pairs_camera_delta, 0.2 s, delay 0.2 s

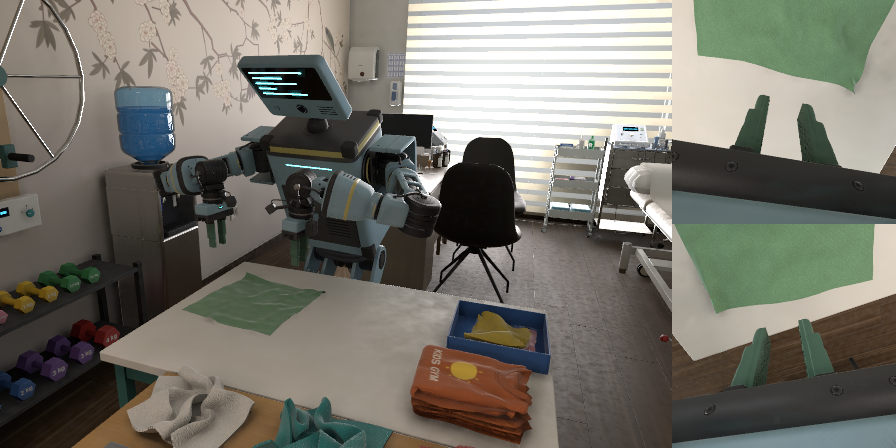R -351 52 1435, 2 97 26, -48 24 -85, 30. L -100 95 1310, -6 95 30, 46 -24 86, 30. Base. Camera 1420, 2 -96 -28

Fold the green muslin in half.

R: position x=-7 y=+2 z=-11 rotation rx=-0.2 ry=+0.0 rz=+0.1 | L: position x=-6 y=+2 z=-12 rotation rx=-0.2 ry=+0.0 rz=+0.1
